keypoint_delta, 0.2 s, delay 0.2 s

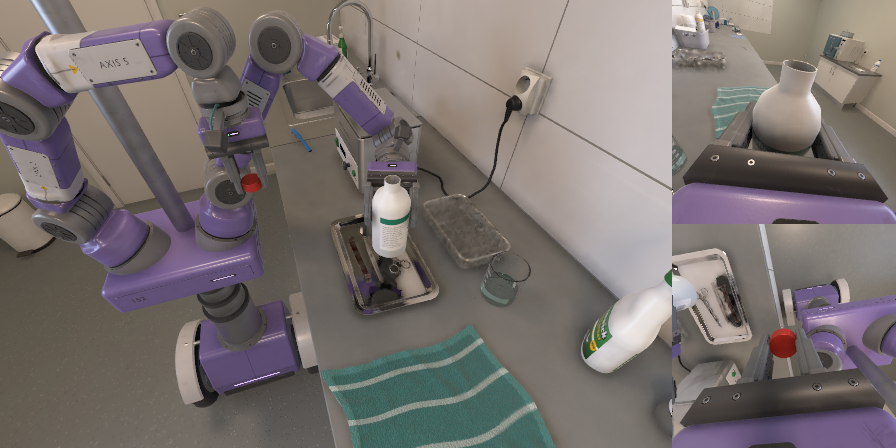R -179 321 449, 0 100 1, -96 0 -27, 34. L 67 396 413, -14 18 -97, -99 0 14, 71. Camera 598, -6 70 71, 100 8 0

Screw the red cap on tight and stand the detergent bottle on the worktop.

R500500500467500491532500509 L425545494457501534430500496
